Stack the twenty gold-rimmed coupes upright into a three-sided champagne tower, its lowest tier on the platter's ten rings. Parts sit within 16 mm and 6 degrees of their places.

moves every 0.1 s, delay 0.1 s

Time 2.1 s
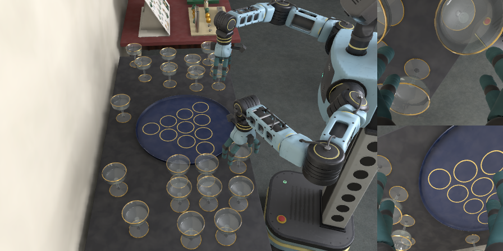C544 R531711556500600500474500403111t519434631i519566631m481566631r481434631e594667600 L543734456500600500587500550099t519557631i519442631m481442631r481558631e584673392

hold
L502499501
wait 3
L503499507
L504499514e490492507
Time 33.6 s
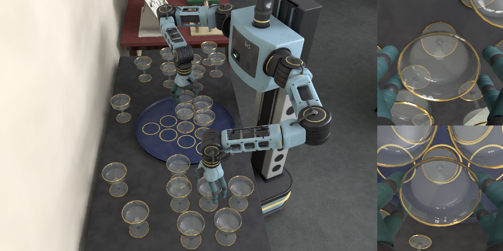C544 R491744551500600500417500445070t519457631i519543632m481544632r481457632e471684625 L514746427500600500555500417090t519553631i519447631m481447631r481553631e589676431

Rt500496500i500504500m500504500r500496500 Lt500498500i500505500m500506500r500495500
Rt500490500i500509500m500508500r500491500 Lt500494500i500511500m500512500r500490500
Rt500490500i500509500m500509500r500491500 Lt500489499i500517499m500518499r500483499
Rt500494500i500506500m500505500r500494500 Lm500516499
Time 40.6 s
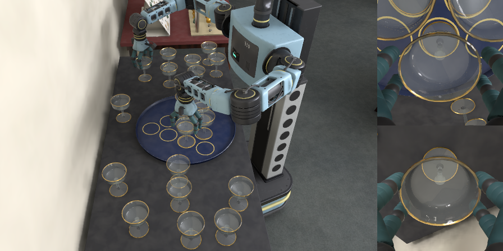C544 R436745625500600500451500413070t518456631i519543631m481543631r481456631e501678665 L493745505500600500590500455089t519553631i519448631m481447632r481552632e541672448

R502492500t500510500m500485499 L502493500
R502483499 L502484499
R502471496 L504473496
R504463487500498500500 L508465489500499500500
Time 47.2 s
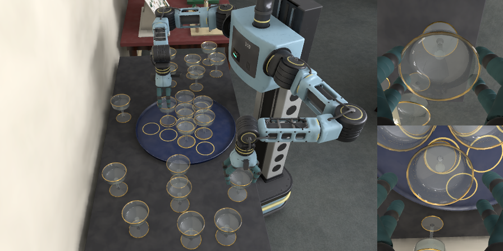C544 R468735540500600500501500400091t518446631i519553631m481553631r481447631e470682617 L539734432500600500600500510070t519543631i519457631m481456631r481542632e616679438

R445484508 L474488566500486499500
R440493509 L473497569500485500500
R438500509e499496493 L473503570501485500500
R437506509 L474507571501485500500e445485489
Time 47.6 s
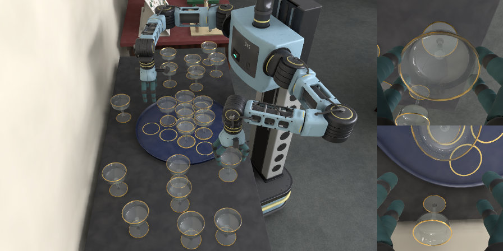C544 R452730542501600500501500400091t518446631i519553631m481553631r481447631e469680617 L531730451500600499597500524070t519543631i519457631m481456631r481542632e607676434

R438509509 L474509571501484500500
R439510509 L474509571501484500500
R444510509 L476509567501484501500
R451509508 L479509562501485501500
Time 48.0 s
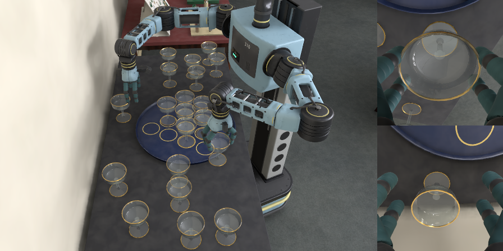C544 R435732544501600500501500400091t518446631i519553631m481553631r481447631e469679612 L524732470501600499592500538070t519543631i519457631m481456631r481542632e589672431

R461507507 L484508552501486501500
R471505505 L488506540501489501500e456494510
R482503503 L492504527501492500500
R490502502
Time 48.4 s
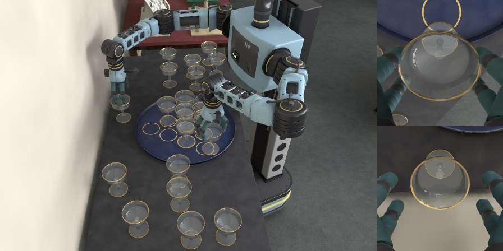C544 R421734546501600500501500400091t518446631i519553631m481553631r481447631e469680606 L518735486501600499586500552070t519543631i519457631m481456631r481542632e571670433

L499500507
hold
hold
hold
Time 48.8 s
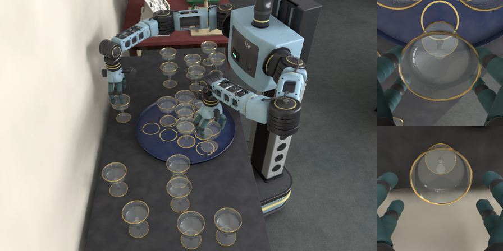C544 R418735546500600500501500400091t518446631i519553631m481553631r481447631e469680604 L517736490501600500583499555070t519543631i519457631m481456631r481542632e567669434

hold
hold
hold
R502499500
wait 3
R501503500 L498502503500500501500
R501507501 L496504507
R501513501 L493509511
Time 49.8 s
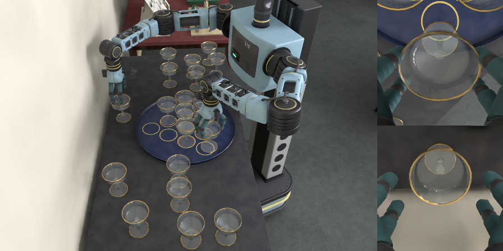C544 R418735546500600500501500400091t518446631i519553631m481553631r481447631e469680604 L517736490501600500584499555070t519543631i519457631m481456631r481542632e567669434

R501517501 L492512513500500501500
R501519501 L493515512
R501518501 L495516509
R502516500 L498514505
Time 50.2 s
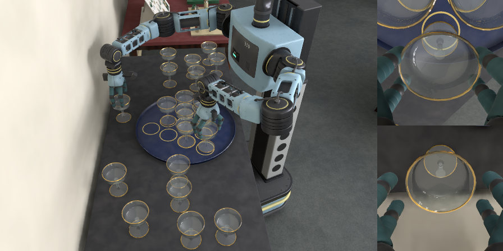C544 R418740546500600500501500400091t518446631i519553631m481553631r481447631e469682604 L514740494500600500583500555070t519543631i519457631m481456631r481542632e562670436

R501512500 L500512503
R501509500 L501509501
R501507501 L501507501
hold
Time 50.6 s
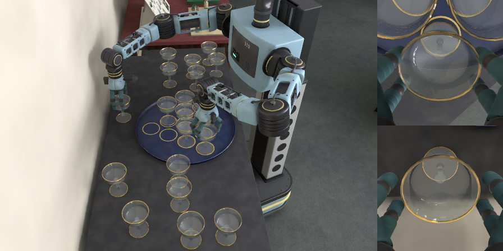C544 R418744546500600500501500400091t518446631i519553631m481553631r481447631e469684603 L513744495500600500583500555070t519543631i519457631m481456631r481542632e560672436

hold
hold
hold
Rt500507500i500495500m500495500r500505500 Lt500492500i501513499m501513499r501488499
Rt500512500i500489500m500489500r500511500 Lt500497500i500504500m500504500r500496500
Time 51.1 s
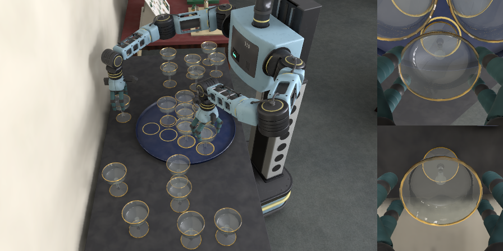C544 R418745546500600500501500400091t518446631i519553631m481553631r481447631e469685603 L513744495500600500584500555070t519543631i519457631m481456631r481542632e560672436

Ri500489500m500489500r500511500 Lt500501500i500499500m500499500r500501500
Rt500503500i500496500m500496500r500504500 Lt500503500i500497500m500497500r500503500
Rt500505500i500491500m500492500r500508500 Lt500505500i500496500m500496500r500505500
Rt500510500i500484500m500486500r500515500 Lt500511500i500490500m500490500r500511500
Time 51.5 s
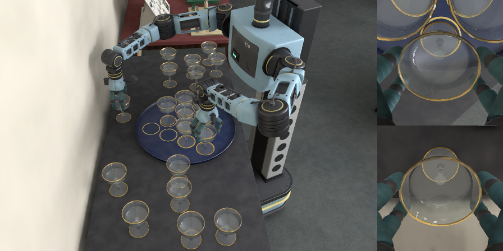C544 R418745546500600500501500400074t518456631i519546631m481545631r481455631e469685603 L513745495500600500584500555075t519545631i519454631m481453631r481544632e560672436

Rt500511499i500483499m500484499r500517499 Lt500508500i500493500m500493500r500508500
Rt500510500 Lm500496500
Rr500515499
R501495500 L501494500
R501491500 L501487500
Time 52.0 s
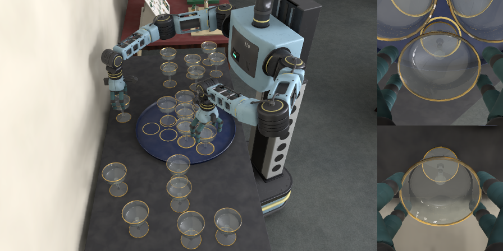C544 R418745546500600500501500400070t519457631i519544631m481543631r481457631e469685603 L513745495500600500584500555090t519553631i519447631m481447631r481552632e560672436

R502483500 L501475498
R503477500 L502466493500501500500
R507470497 L504463477500503500500
R513467491e499484500 L507466460500507500500e539490490
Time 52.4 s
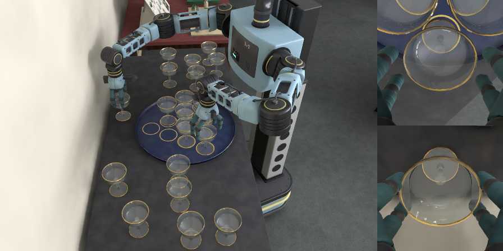C544 R418742546500600500501500400070t519457631i519544631m481543631r481457631e469683604 L513739494499600500584500555090t519553631i519447631m481447631r481553632e562670436

R522468482 L509474444500510500500
R531473474 L511481434499513500500
R538481469500499500500 L512488430499514500500
R542488466 L512493427499515499500
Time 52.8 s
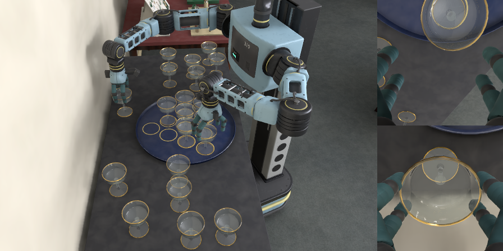C544 R424733542500600500501500400070t519457631i519544631m481543631r481457631e469679604 L515730480499600501588501547090t519553631i519447631m481447631r481553632e576669432

R544495465 L512497426499515499500
R544500465 L511500426499516499500
R545503465500499500500 L512503426499516500500
R545505466e503503480 L512505427499516500500
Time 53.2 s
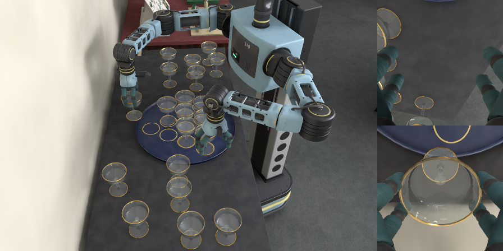C544 R436730531500600500502500400070t519457631i519544631m481543631r481457631e469679600 L518728458499600501594500533090t519553631i519447631m481447631r481553632e591672431

R546506468e503501479 L512506427499515500500
R547507470 L512506427498515499500
R547508474 L512507426498515499500
R545508477 L512507426498516499500
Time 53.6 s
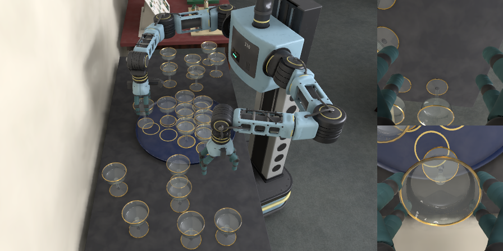C544 R450732520499600500503501400070t519457631i519544631m481543631r481457631e470679594 L522730435499600501599501517090t519553631i519447631m481447631r481553632e599675432

R540508482499499500500 L512507427499516500500
R534507487 L511507428499516500500e492498500
R527505491 L510507434498515500500e489496499
R520503494 L509508442498514500500
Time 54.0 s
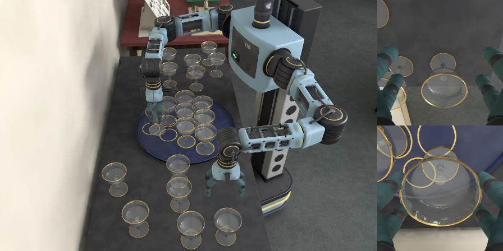C544 R463735514499600500503500400070t519457631i519544631m481543631r481457631e471681590 L525732413500600502600500500090t519553631i519447631m481447631r481553632e599675432

L508506455498511500500
L506505467498508500500
L504503480
hold
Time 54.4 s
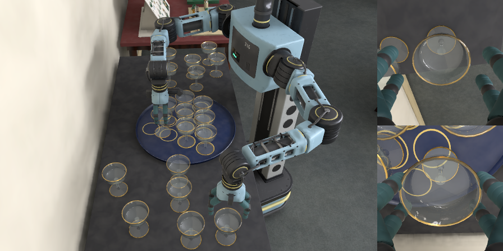C544 R468736512499600500503500400070t519457631i519544631m481543631r481457631e472682589 L527734397500600501599501487090t519553631i519447631m481447631r481553632e596675432

R501499501
hold
hold
hold
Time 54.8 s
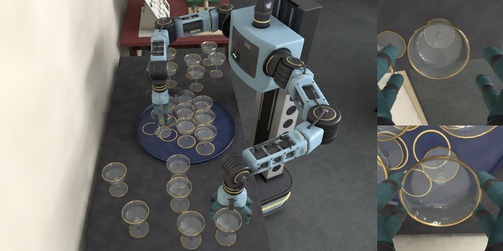C544 R468736512499600500504500400070t519457631i519544631m481543631r481457631e472682589 L528735394500600500599500486090t519553631i519447631m481447631r481553632e595675432

hold
hold
R500499502 L501498502
hold
hold
R501499502 L500499502
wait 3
R504501504 L501503501
R507504506500500499500 L500507501
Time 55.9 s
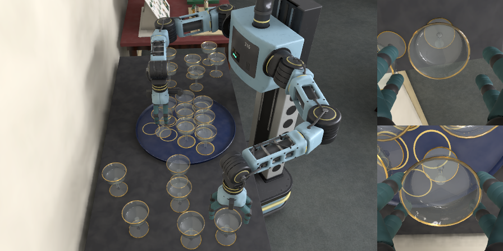C544 R468736512499600500504500400070t519457631i519544631m481543631r481457631e471682589 L528735394500600500599500486090t519553631i519447631m481447631r481553632e595675432

R510508508 L500513501
R512512509 L500517502500500499500
R510514508 L500518502
R508515506 L501517502
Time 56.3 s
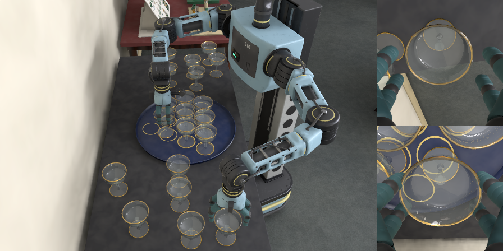C544 R470738514500600500504500400070t519457631i519544631m481543631r481457631e471683591 L527738394500600500599500486090t519553631i519447631m481447631r481553632e594675432

R505514504 L501515501
R503512503 L501512501
R502509502 L501509501
R501506502 L500506501
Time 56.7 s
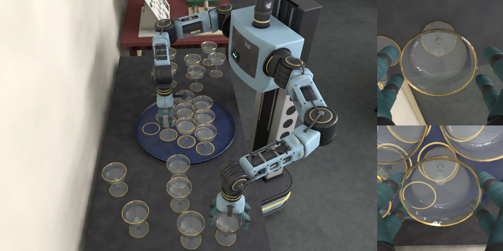C544 R472743515500600500504500400070t519457631i519544631m481543631r481457631e471685592 L528744394501600500599499486090t519553631i519447631m481447631r481553632e594676432

hold
R500502501
R500500501
hold
hold
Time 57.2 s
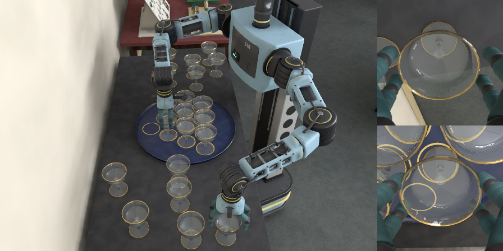C544 R472744515500600500503500400070t519457631i519544631m481543631r481457631e471686592 L528745394501600500599500486090t519553631i519447631m481447631r481553632e593676431

Rt500505500i500492500m500493500r500508500 Lt500488501i500511500m500511500r500490500
Rt500499500i500501500m500500501r500499500 Lt500488501
R501500501t500498500i500502500m500502500r500498500 Lt500493500i500506500m500506500r500495500
Rt500496500i500504500m500504500r500496500 Li500503500m500504500r500497500
Rt500494500i500505500m500505500r500495500 L501499502t500495500i500509500m500510500r500491500
